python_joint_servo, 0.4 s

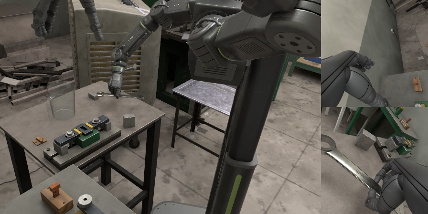R joints 71 46 -126 64 -23 46 60, 454 -287 835, 0 1 -100, -8 100 1, 6, tips 14 26 90, 15 51 91, 5 37 53, -8 35 47, -18 35 43. L joints 48 127 -21 117 121 -69 11, 333 423 1381, 0 0 -100, -100 0 0, 81, tips 13 10 103, 18 -89 104, 3 -90 105, -11 -90 102, -24 -88 86. Torso joints 865. Base. Camera 107 901 1548, 10 -85 -52, -98 -16 8
right.servo_j([1.232, 0.797, -2.195, 1.111, -0.404, 0.795, 1.047])
right.gripper.move(0.006)
right.move_thumb(0.014, 0.026, 0.090)
right.move_index(0.015, 0.051, 0.091)
right.move_middle(0.005, 0.037, 0.053)
right.move_ring(-0.008, 0.035, 0.047)
right.move_little(-0.018, 0.035, 0.043)
left.servo_j([0.834, 2.216, -0.363, 2.040, 2.112, -1.204, 0.184])
left.gripper.move(0.081)
left.move_thumb(0.013, 0.010, 0.103)
left.move_index(0.018, -0.089, 0.104)
left.move_middle(0.003, -0.090, 0.105)
left.move_ring(-0.011, -0.090, 0.102)
left.move_little(-0.024, -0.088, 0.086)
torso.move(0.865)
base.move(0.000, 0.000, 0.000)

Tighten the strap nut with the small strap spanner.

right.servo_j([1.299, 0.699, -2.203, 1.146, -0.564, 0.946, 0.996])
right.gripper.move(0.000)
right.move_thumb(0.017, 0.048, 0.077)
right.move_index(0.019, 0.033, 0.078)
right.move_ring(-0.008, 0.035, 0.048)
right.move_little(-0.018, 0.035, 0.042)
left.servo_j([0.835, 2.216, -0.363, 2.040, 2.113, -1.204, 0.184])
